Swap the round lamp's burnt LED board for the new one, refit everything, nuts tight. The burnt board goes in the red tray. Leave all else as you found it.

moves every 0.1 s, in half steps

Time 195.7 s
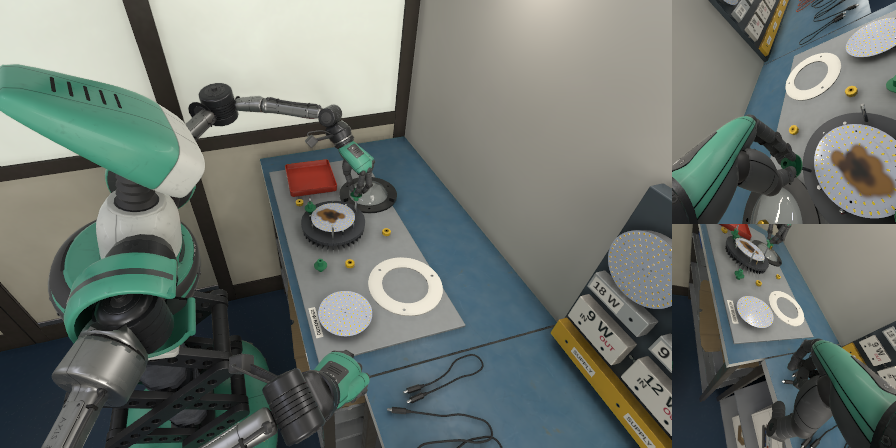C542 R497662324500600500550500587029t516516607i516578607m506543574r490540566l478539559e412631270 L513670479500600500422500562006t515466624i524447626m506443626r490457556l478458551e414621517

L497492501500436500500
L496490500500418500500
L498488499500412500500e494466494
L501488498500414500500e509464489
L501490498501430498500e518470485
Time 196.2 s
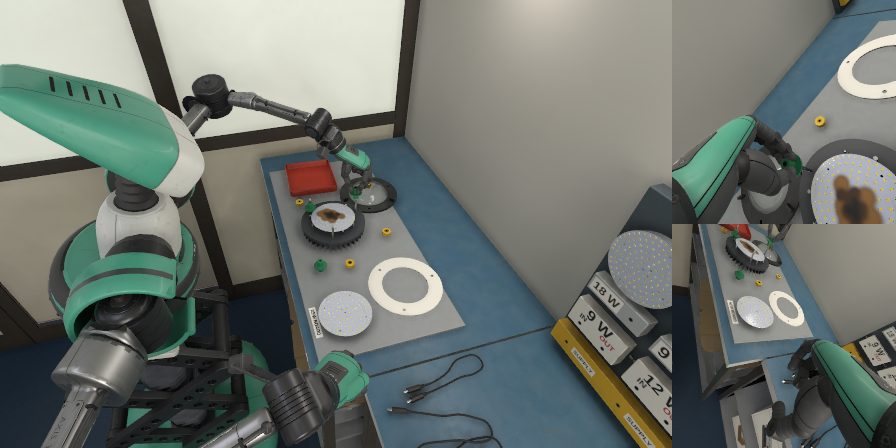C542 R496662324500600500550500587029t516516607i516578607m506543574r490540566l478539559e412631270 L513668479500600500400500497006t515466624i523447626m506443626r490457556l478458551e412614516

L501494498501450498500
L500500500500474500500
hold
L500502500
hold
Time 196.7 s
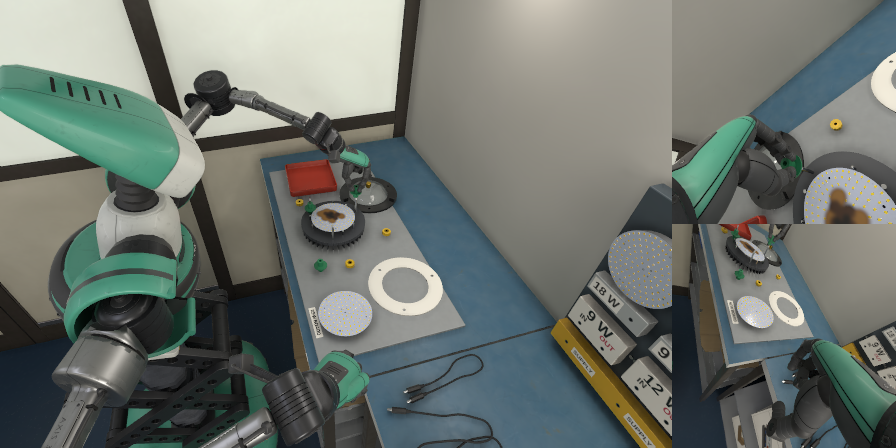C542 R496662324500600500550500587029t516516607i516578607m506543574r490540566l478539559e412631270 L513667479501600500403500474006t515466624i523447626m506443626r490457556l478458551e415612514

L501496498
L506482497500496500500t500486495i499507497
L519472495500488500500m500508496
L548480489500466500500
L574496481500446500500t501487496i498506498
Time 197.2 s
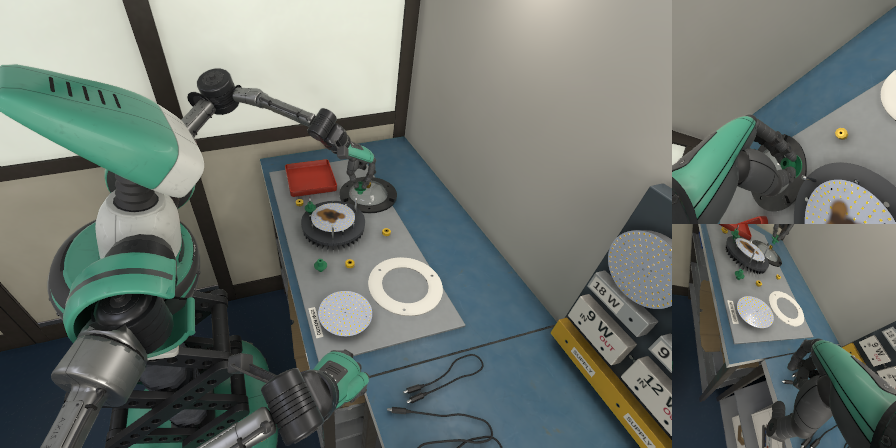C542 R496662324500600499550500587029t516516607i516578607m506543574r490540566l478539559e412631270 L518663478500600499407500463006t514466624i524448625m507443626r490457556l478458551e421609511

L579510476502438501500i498505498e601484422
L568516479503444499500e587492423
L545516487501464498500e557500445
L522518494501482498500
L510516499
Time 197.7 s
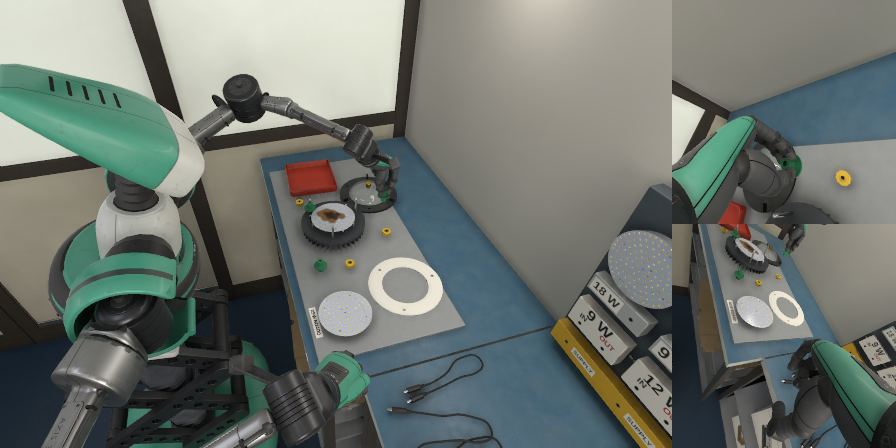C542 R497662324500600500550500587029t516516607i516578607m506543574r490540566l478539559e412631270 L533667473500600500429500429006t514466624i524447625m507443626r490457556l478458551e439608495

L505524499
L505522499
L504522500
L502522501
L500522500
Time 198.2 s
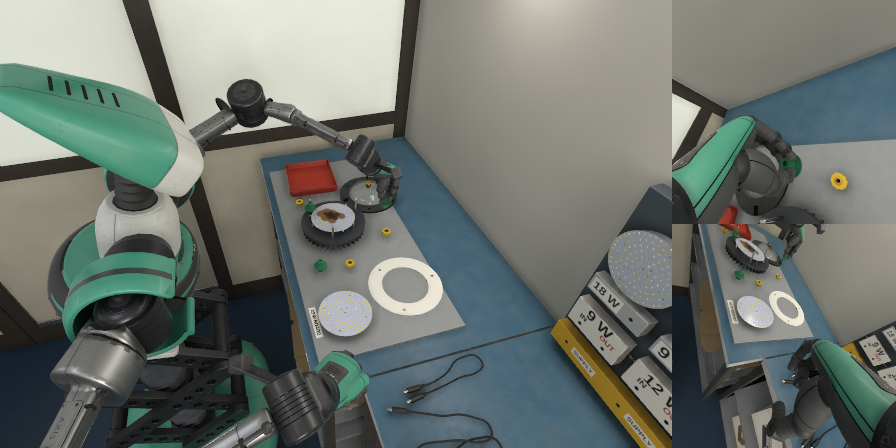C542 R496662324500600500550500587029t516516607i516578607m506543574r490540566l478539559e412631270 L534673473500600500430500429006t514466624i524447625m507443626r490457556l478458551e441611494

L498522499
L498522499
L500522500
L499522502
L499522502e503506499
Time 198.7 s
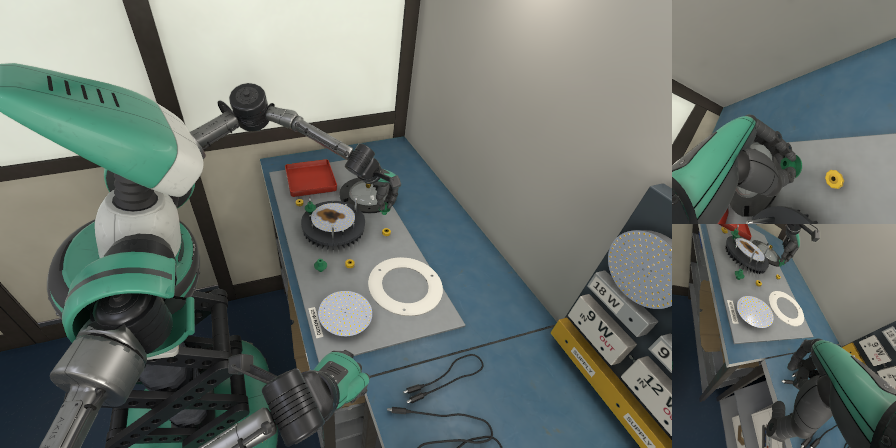C542 R496662324500600500550500587029t516516607i516578607m506543574r490540566l478539559e412631270 L534680473500600500430500429006t514466624i524447625m507443626r490457556l478458551e442613494

L500522500e505502496
L501520498
L500522500
L500522500
L498522499
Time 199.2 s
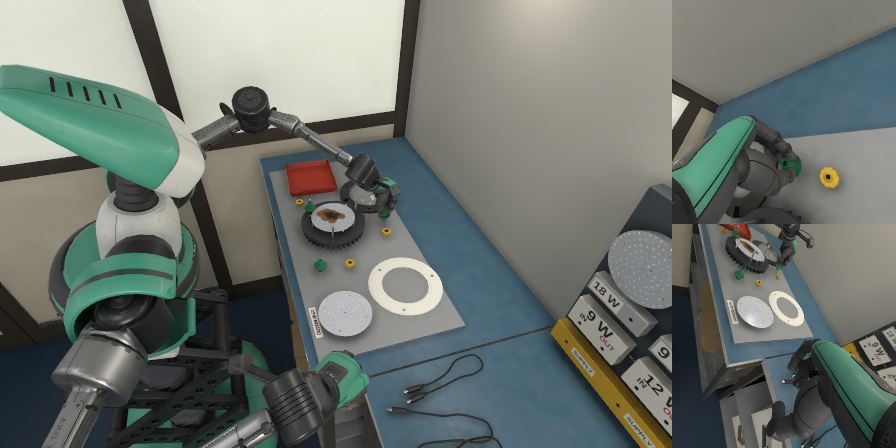C542 R496662324500600500550500587029t516516607i516578607m506543574r490540566l478539559e412631270 L534686473500600500429500429006t514466624i524447625m507443626r490457556l478458551e443615494

L498520499
L500520500t502487496
L500512500
hold
hold
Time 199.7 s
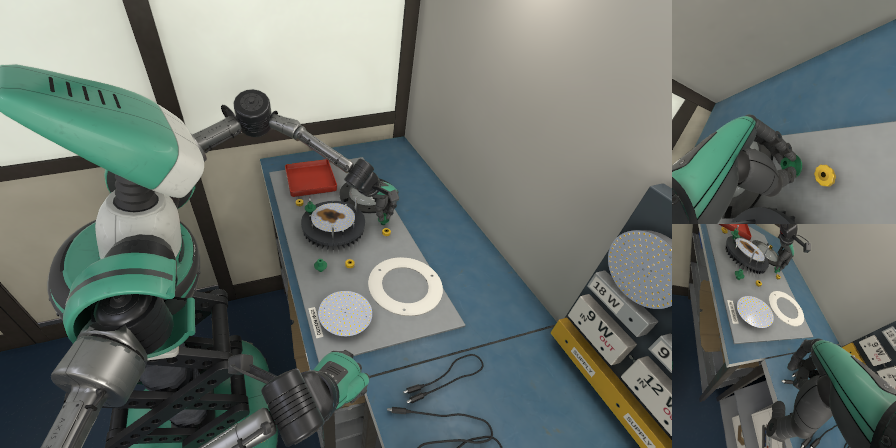C542 R496662324500600500550500587029t516516607i516578607m506543574r490540566l478539559e412631270 L534690473500600500430500429006t515466624i524447625m507443625r490457556l478458551e444617494

hold
Lt501494498i499502499m500504498
Lt500501500i500499500m500499500
hold
Lt500501500i500499500m500498500
Lt500502500i500498500m500498500
Lt500503500i500497500m500497500
Lt500509500i500486500m500490500r500500503l500501501
Lt500509500i500481499m500489500r500501504l501502505
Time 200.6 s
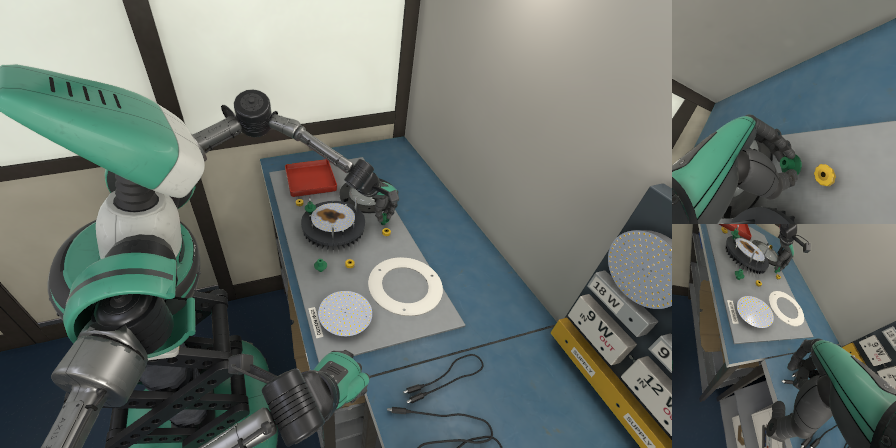C542 R496662324500600500550500587029t516516607i516578607m506543574r490540566l478539559e412631270 L534690473500600500430500429018t515472624i524440626m507437625r490457557l478458551e444617494

Lt500505500i500487499m500492500r500504505l500502504
Li500496500r500502505l501502506
Li500502501r500500504
Lr500499503l501500504
L500486500r500500502l500500502
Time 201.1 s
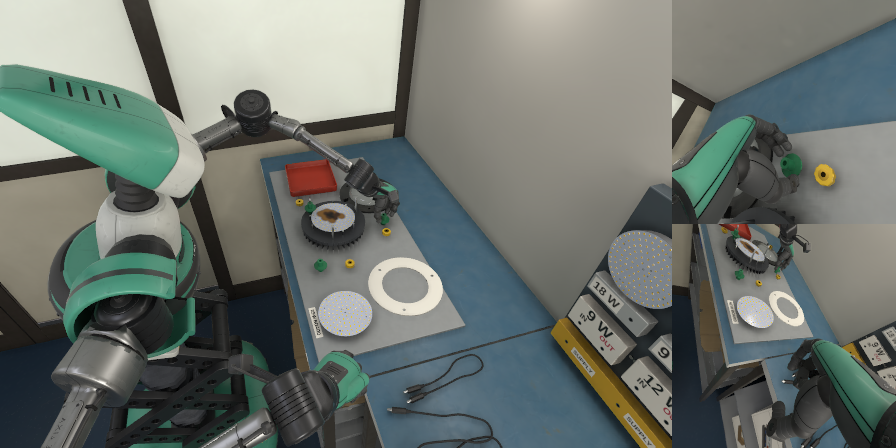C542 R496662324500600500550500587029t516516607i516578607m506543574r490540566l478539559e412631270 L534690473500600500430500429033t515477624i524429626m507429625r490459564l479461558e444617494

L500462500
L500442500r500501501
L499436502e491470499
L493434500e486470504
L485436503500504500500e480470511
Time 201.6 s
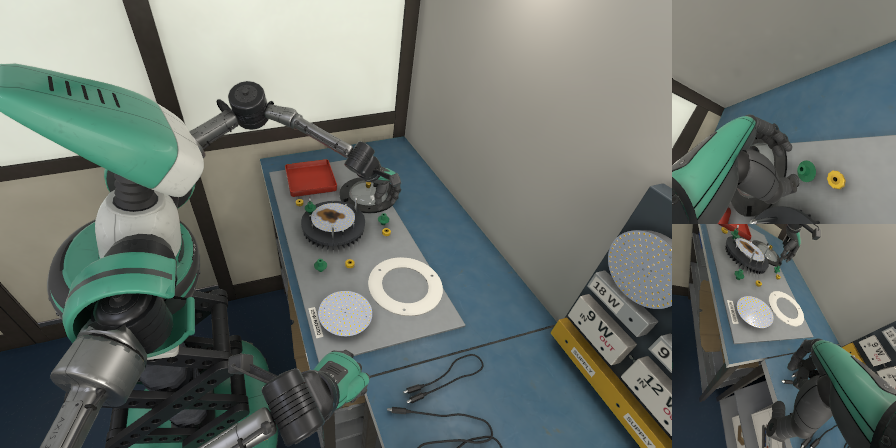C542 R496662324500600500550500587029t516516607i516578607m506543574r490540566l478539559e412631270 L534677473500600500430501429032t515477624i524430626m507429625r490460566l479461559e441611495

Re502496501 L456456504499512502500e459476534
L422476507499522502500e432480557
L396496511499528502500
L387496511500530500500
L383500510499530502500
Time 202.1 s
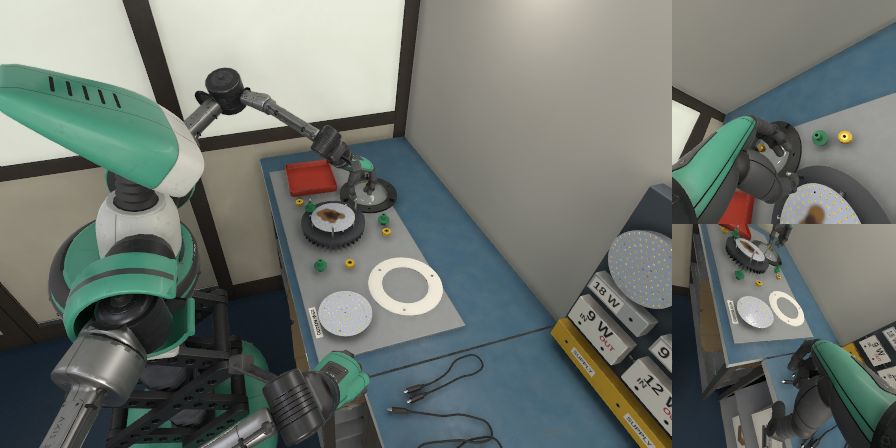C542 R496662324500600500550500587029t516516607i516578607m506543574r490540566l478539559e412630270 L513669475501600500417501444032t515477624i524430626m507429625r490460566l479461559e422608509

L383500510499532502500e385524558
L386502510499532502500
L386502510499532502500
L405508507499526502500
L432516505499518502500
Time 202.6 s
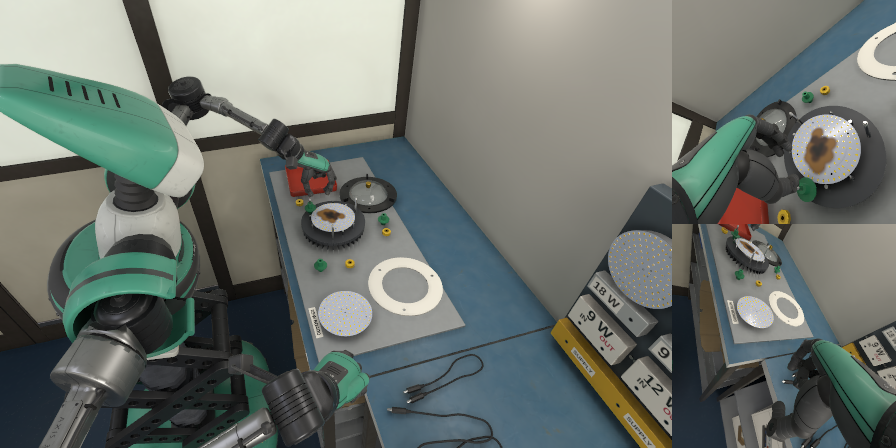C542 R496662324500600500550500587029t516516607i516578607m506543574r490540566l478539559e412630270 L486669477501600500405501467032t515477624i524430626m507429625r490460566l479461559e391619522

L462516501501512503500
L486508501
L497502501499500502500
L500500500
hold
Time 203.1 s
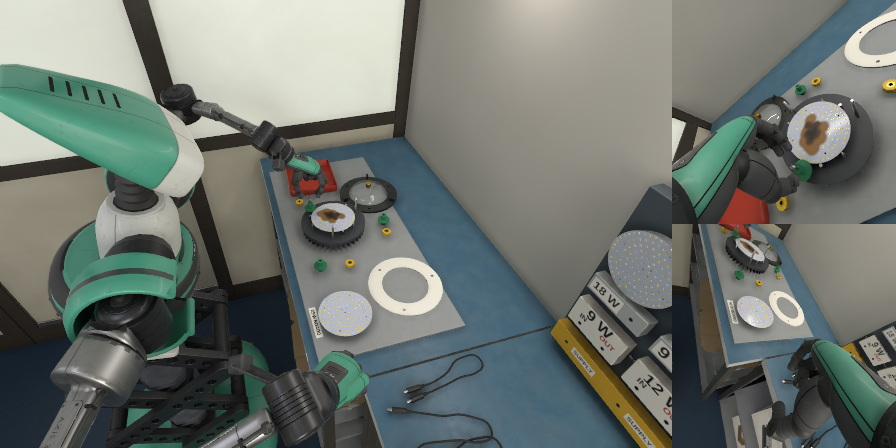C542 R496662324500600500550500587029t516516607i516578607m506543574r490540566l478539559e412630270 L479672478500600500404500474032t515477624i524430626m507429625r490460566l479461559e385623522

L499510502
L498526503
L498534503
L499530502
L499526502
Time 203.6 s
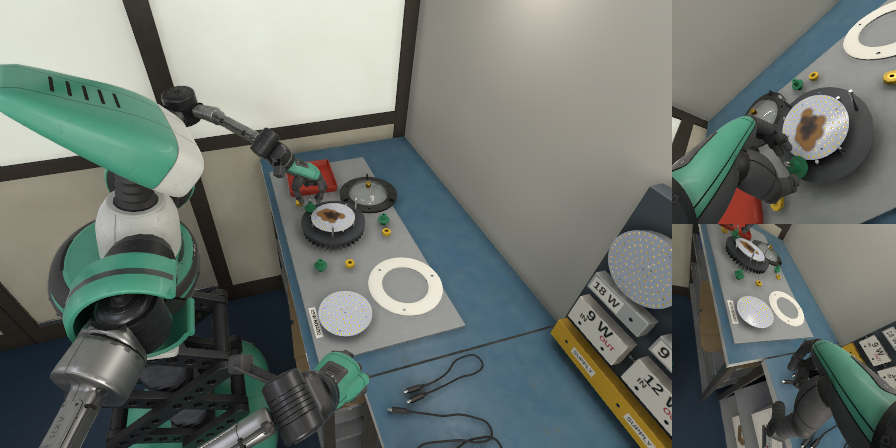C542 R496662324500600500550500587029t516516607i516578607m506543574r490540566l478539559e412630270 L479678478500600500404500474032t515477624i524430626m507429625r490460566l479461559e385625522

L499526502
L500518500
L500508500
hold
hold
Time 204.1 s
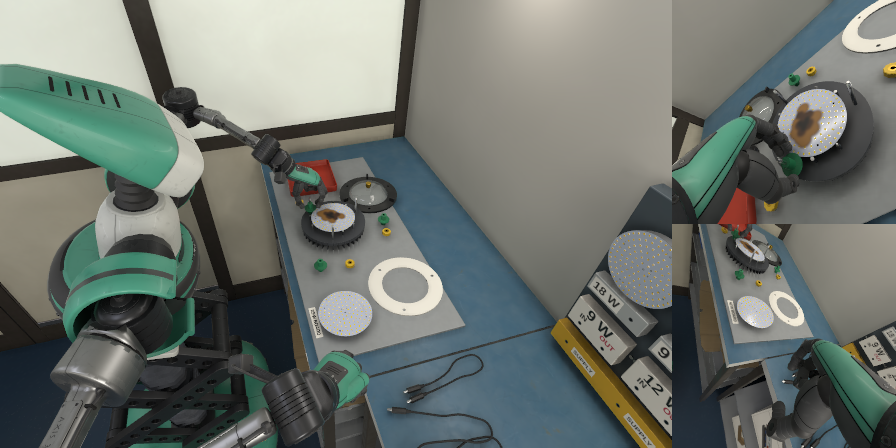C542 R496662324500600500550500587029t516516607i516578607m506543574r490540566l478539559e412630270 L478682478500600500404500474032t515477624i524430626m507429625r490460566l479461559e385626522

Li500502500m500501500
Lt500495500i500507500m500505500
hold
Lt500495500i500507500m500505500
Lt500496500i500507500m500506500
Lt500496500i500507500m500505500
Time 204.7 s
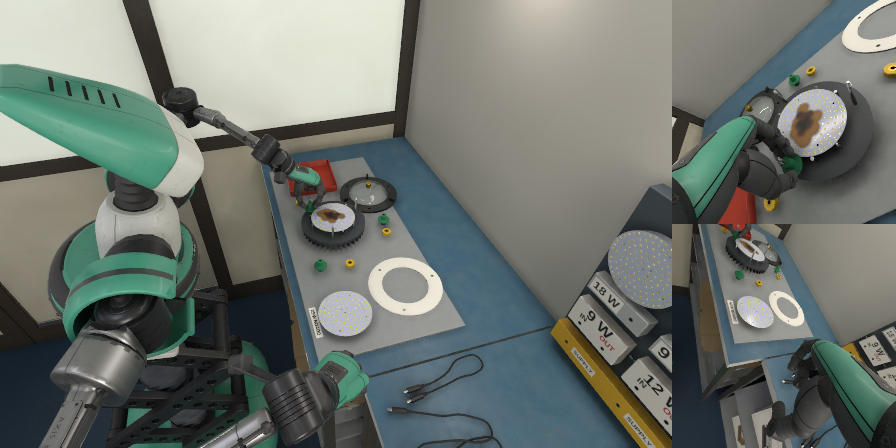C542 R496662324500600500550500587029t516516607i516578607m506543574r490540566l478539559e412630270 L478682478500600500404500474020t515472624i524438626m507435626r490460566l479461559e385626522

Lt500496500i500507499m500506500
Lt500496500i500507499m500506500
Lt500496500i499502500m500506500
Lt500495500m500501500
Lt500495498i499504498m499503498
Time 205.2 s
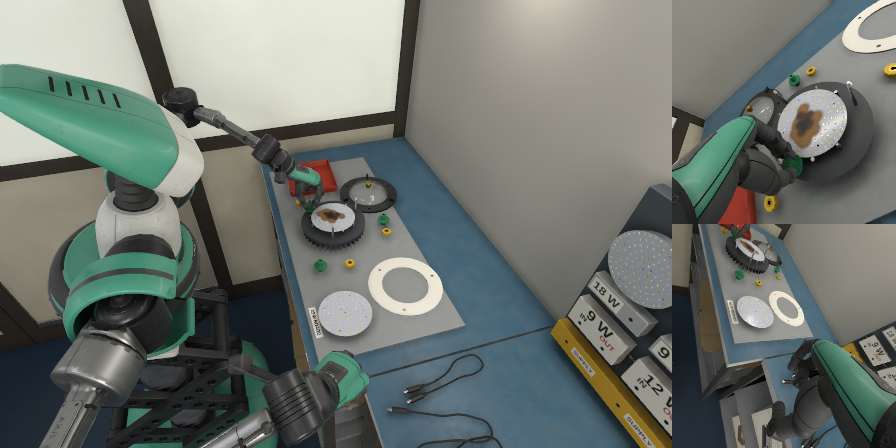C542 R496662324500600500550500587029t516516607i516578607m506543574r490540566l478539559e412630270 L479682478500600500404500474009t515467625i524444626m507442626r490460566l479461559e385626522

Lt501490496i499508497m499506496r500499498l500499498
Lt502485494i498510496m499509495r500500497l501500497
L500498500500488500500m500508496l501499497
L500496500500466500500r500500497l501499498
L499496497500438500500r500500497l501500498
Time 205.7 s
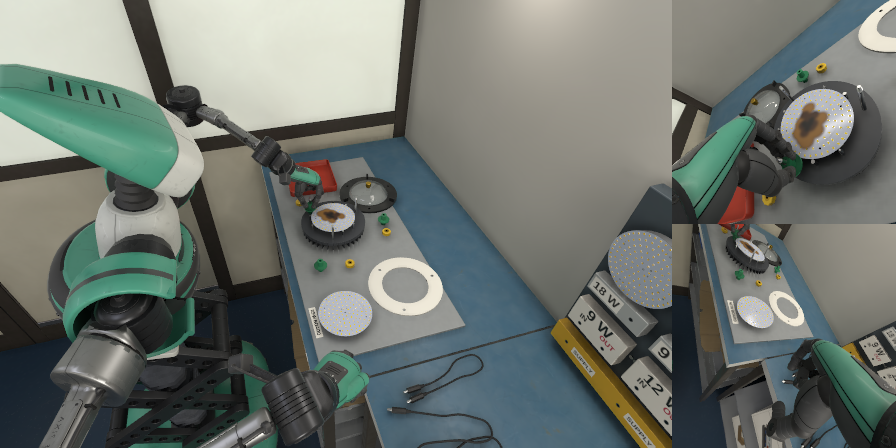C542 R496662324500600500550500587029t516516607i516578607m506543574r490540566l478539559e412630270 L478682479500600499410500457006t515465624i524446625m507443625r491460562l479460556e388625522

L499494497500412500500l500500498e593450483
L501494498503400499500r500500497l500500498
L502492497503396499500
L502492497502394501500t502486496r499499497l500499498e606470458
L504492498500394500500e593480455
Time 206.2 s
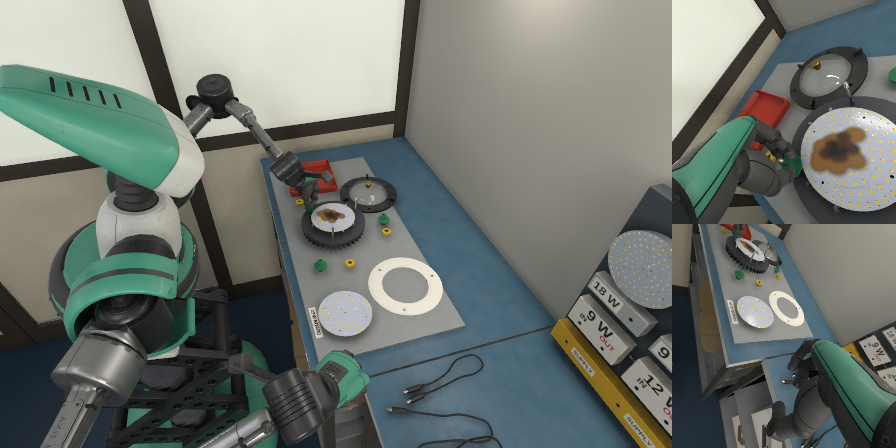C542 R496662324500600499550500587029t516516607i516578607m506543574r490540566l478539559e412631270 L479681478500600500481500402006t515465624i524446625m507443625r490459558l479459553e415614515

L503492499502408501500e568482459
L503492499502430501500r500499499l500499498e544476468
L501494498500472500500
L500494500500520500500
L500494500497564501500r500498499
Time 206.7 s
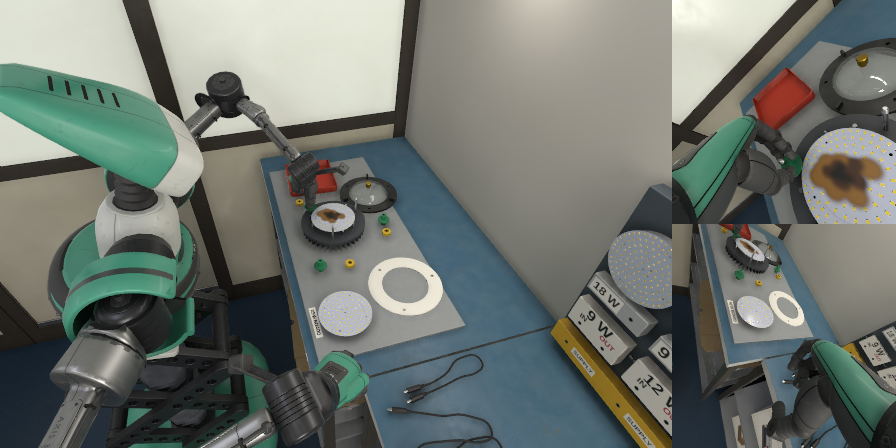C542 R496662324500600500550500587029t516516607i516578607m506543574r490540566l478539559e411630270 L479681478500600500507500400006t515465624i524446625m507443625r490458556l478458551e424611509

L499494497497596501500
L498494496500612500500
L497492498500616500500
L496494500500616500500
L496494500498614499500
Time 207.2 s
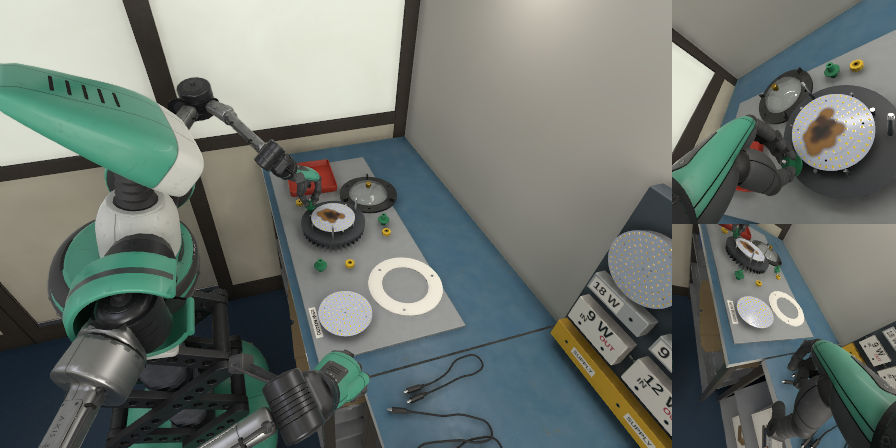C542 R496662324500600500550500587029t516516607i516578607m506543574r490540566l478539559e412630270 L478680478499600500418500443006t515465624i524445626m507442625r490457556l478458551e398619521

L496494500497608501500
L496494502499600502500
L496494502498594499500
L499496502498580499500
L500496500498558499500
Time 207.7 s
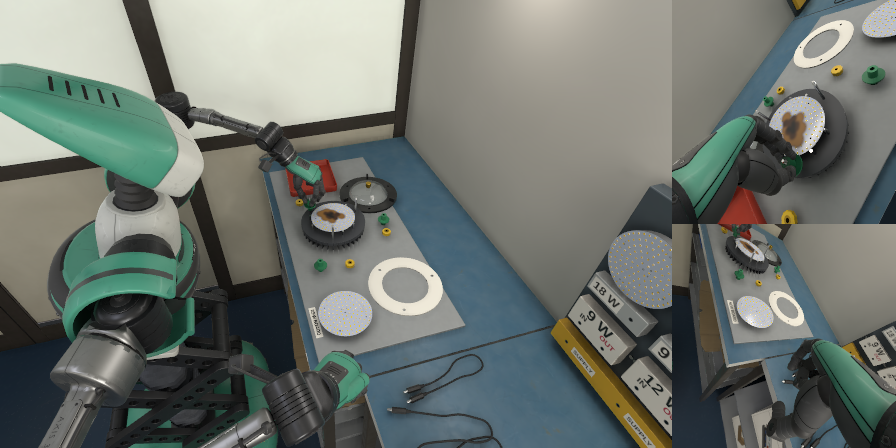C542 R496662324500600500550500587029t516516607i516578607m506543574r490540566l478539559e412630270 L478679479500600501403500524006t515465624i524445626m507443625r490457556l478458551e379629522

L500496500497518501500
L500496500497478501500
L500494500499446502500
L498494499500428500500
Re499500502 L501494498501434498500e530476501
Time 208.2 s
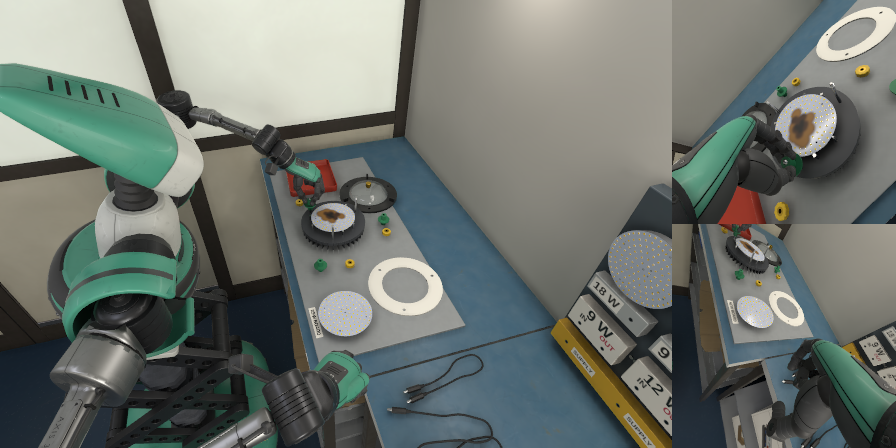C542 R496662324500600500550500587029t516516607i516578607m506543574r490540566l478539559e411630270 L478678479500600500401500490006t515465624i524445626m507443625r490457556l478458551e381628522

L501494498501452498500
L500494500500474500500
L500496500
hold
hold
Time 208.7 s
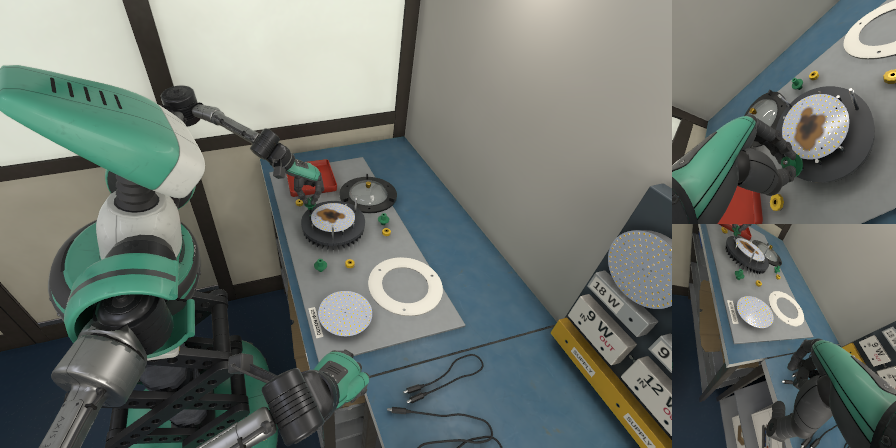C542 R496662324500600500550500587029t516516607i516578607m506543574r490540566l478539559e411630270 L478678478500600500404500474006t515465624i524445626m507443625r490457556l478458551e385625522

L500496500500480500500
L500496500500456500500
L499494497500432500500
L500492496500412500500
L502492497502404501500e608444470
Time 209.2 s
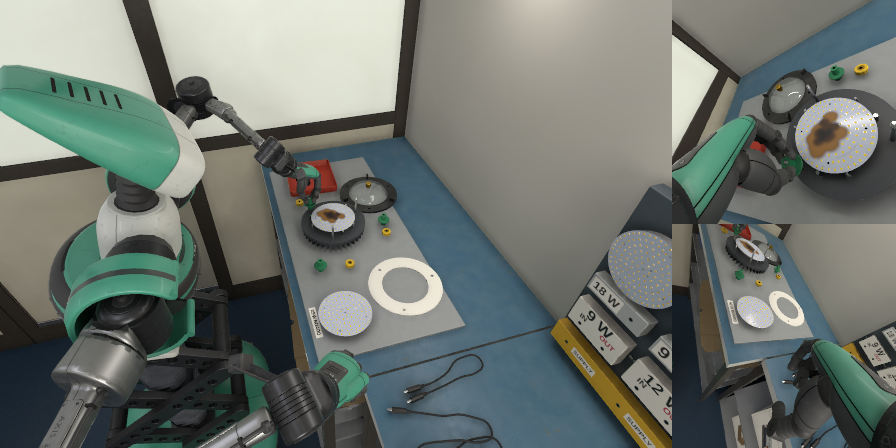C542 R496662324500600499550500587029t516516607i516578607m506543574r490540566l478539559e411630270 L479677478500600499433499426006t515465624i524445626m507443625r490457556l478458551e398618521

Re500508500 L502492497503402499500e608448461
L501492498503402499500e597464457
L503492499500402500500e583478458
L503492499500402500500e572480456
L503492499500404500500e560470452
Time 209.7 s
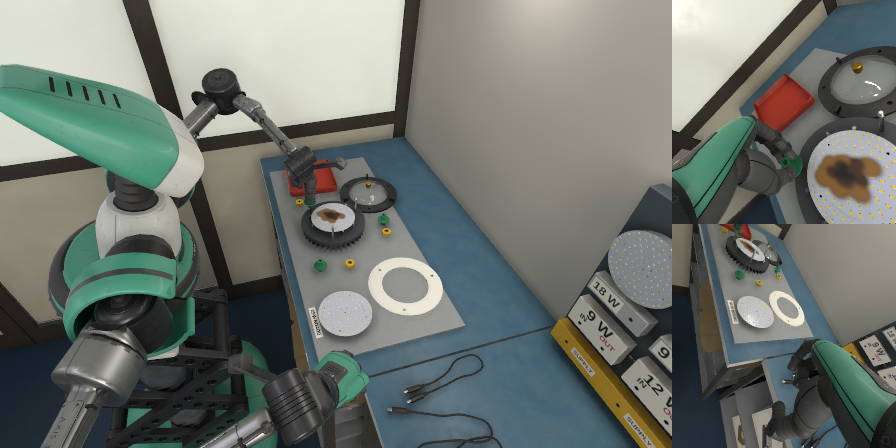C542 R496662324500600499550500587029t516516607i516578607m506543574r490540566l478539559e412631270 L479676478500600500517500401006t515465624i524445626m507442625r490457556l478458551e422609510

L503492499500422500500e540464459
L502492501500446500500e521478475
L500492500500492500500
L500494500497536501500
L501494498497574501500
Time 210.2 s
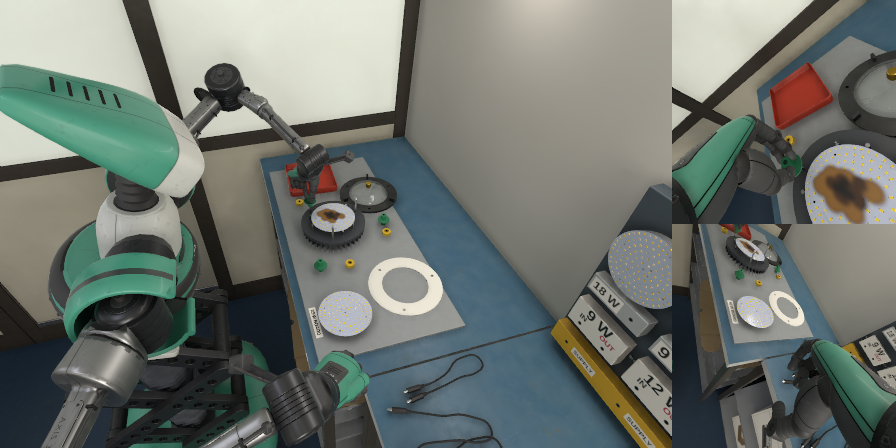C542 R496662324500600500550500587029t516516607i516578607m506543574r490540566l478539559e412631270 L479675478500600500528500404006t515465624i524445626m507442625r490457556l478458551e426604505

L499492497499596502500
L498492496500606500500
L497492498498608499500
L496492500498610499500
L496492500500610500500
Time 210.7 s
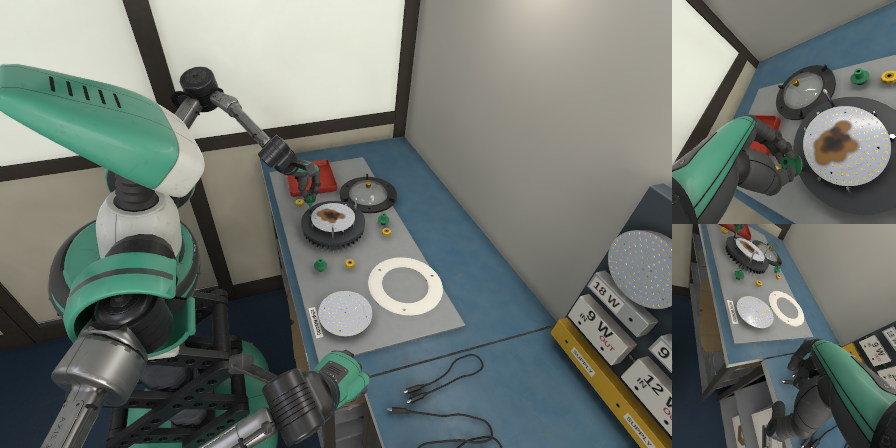C542 R496662324500600500550500587029t516516607i516578607m506543574r490540566l478539559e412631270 L479674478500600499442499418006t515465624i524445626m507442625r490457556l478458551e404610517

L496492500500610500500
L497494501499608502500
L496494502499604502500
L496494502498600499500
L498494503497598501500
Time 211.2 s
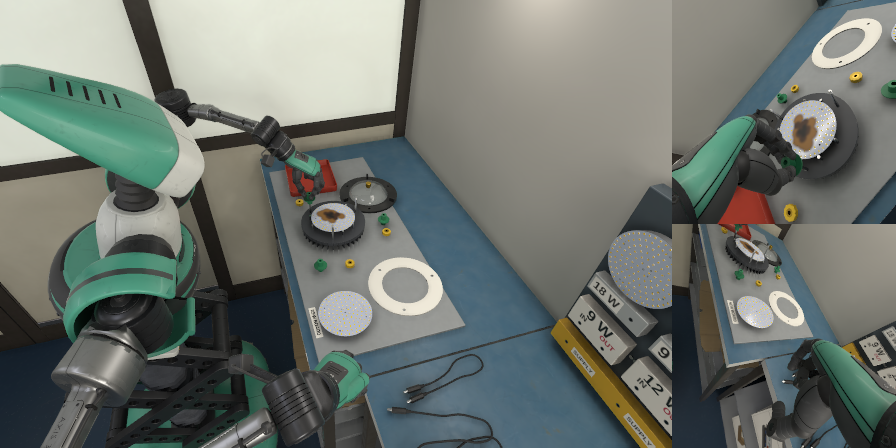C542 R496662324500600500550500587029t516516607i516578607m506543574r490540566l478539559e412631270 L478673479500600501401500512006t515465624i524445626m507442625r490457556l478458551e380627522

L498494503497596501500
L499494502497596501500
L499492502496598502500
L501492503498602503500
L501492503498606503500e577462494
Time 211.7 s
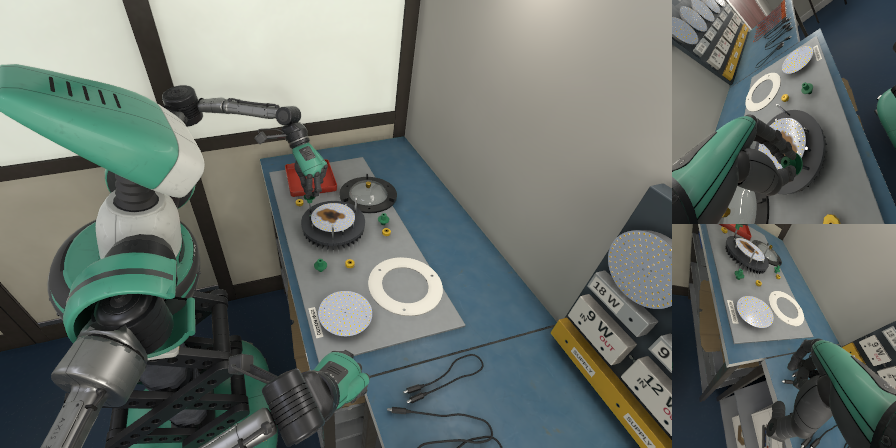C542 R496662324500600500550500587029t516516607i516578607m506543574r490540566l478539559e412631270 L478671479501600501441499581006t515465624i524445626m507442625r490457556l478458551e386625522

L502492501496600502500e584464491
L501492498496580502500e572474488
L501492498499548502500
L498492499499500502500
L497492501499458502500
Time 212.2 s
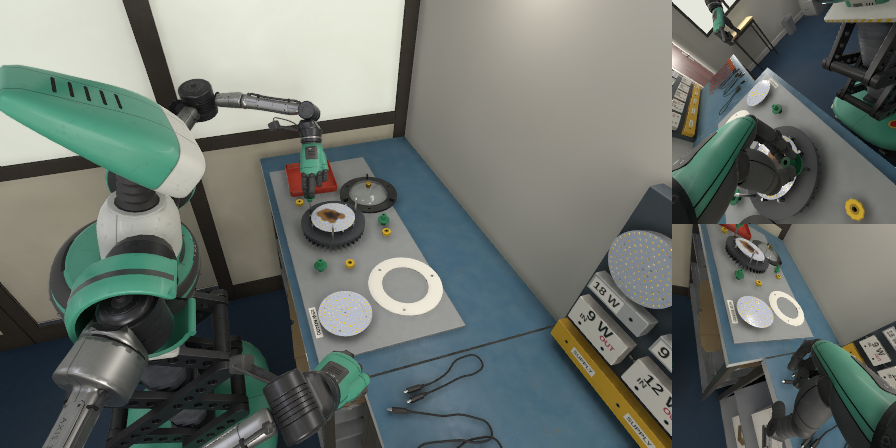C542 R497662324500600500550500587029t516516607i516578607m506543574r490540566l478539559e412631270 L479670479500600500486500599006t515465624i524445626m507443625r490457556l478458551e399620521

L497492501502426501500
L496492500502408501500
L496492500500400500500
L497492498500400500500
L499492497501400498500
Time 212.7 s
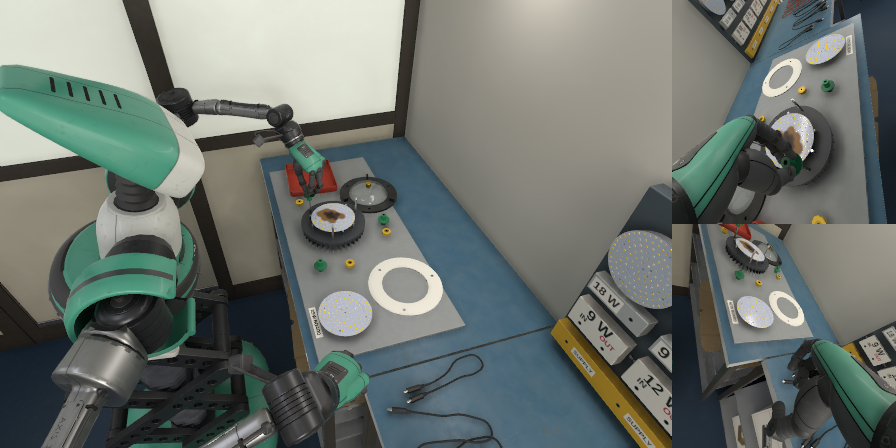C542 R496662324500600500550500587029t516516607i516578607m506543574r490540566l478539559e412631270 L478669479499600500417499555006t515465624i524445626m507442625r490457556l478458551e382626522

L499492497501400498500
L499492497501400498500
L499492497501408498500e520478498
L502492497501428498500e530468497
L504494498501452498500e529468498
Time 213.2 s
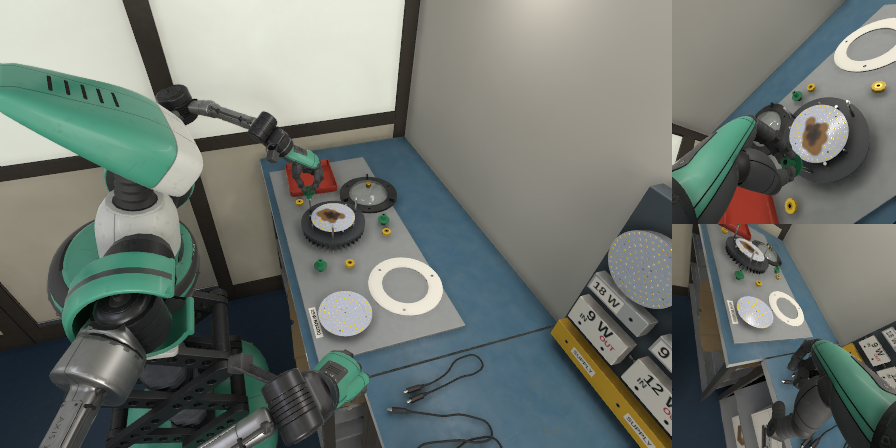C542 R496661324500600500550500587029t516516607i516578607m506543574r490540566l478539559e412630270 L478667479501600500401501484006t515465624i524445626m507443625r490457556l478458551e383624522

L502500501500476500500t501486495m499507497
hold
hold
L498500499
hold
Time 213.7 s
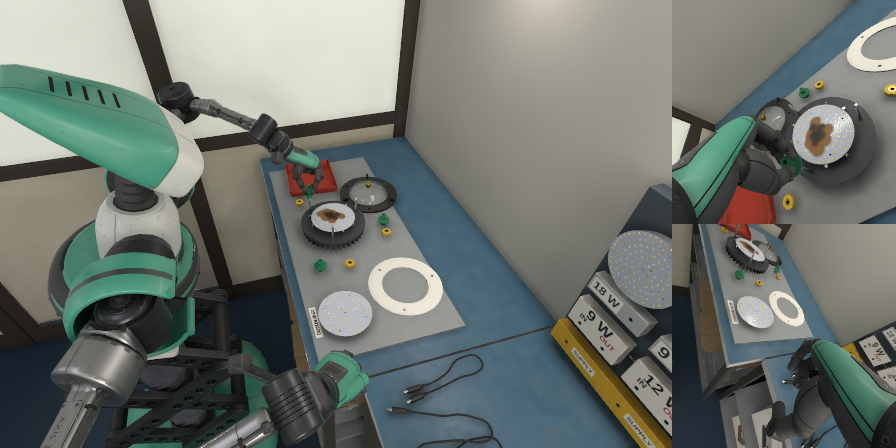C542 R496662324500600500550500587029t516516607i516578607m506543574r490540566l478539559e412631270 L478668479501600500403500474005t515465624i524445626m506443625r490457556l478458551e384622522

L501498498
L505486496t501488496m500506498
L510472492
L533474475i498508497
L557486457t502489496
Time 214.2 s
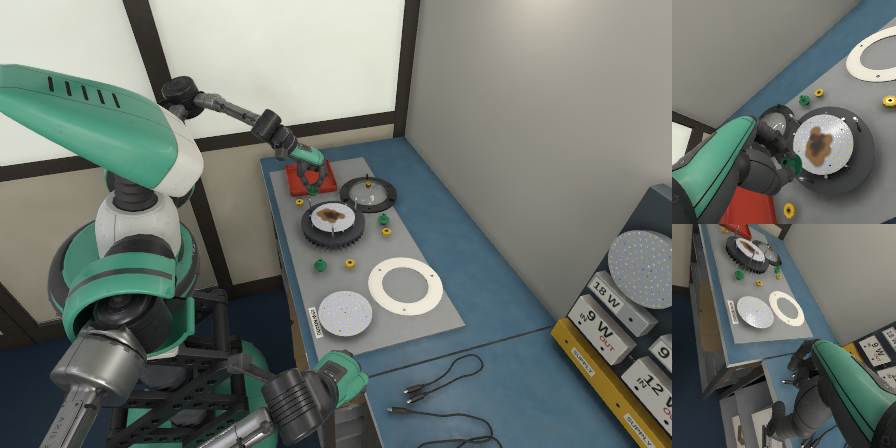C542 R496662324500600499550500587029t516516607i516578607m506543574r490540566l478539559e412631270 L484663475500600500403500474006t514465624i525446625m506443626r490457556l478458551e389618521

L579496440
L591500431
L595500428
L595500428e611462437
L595502428e602472432
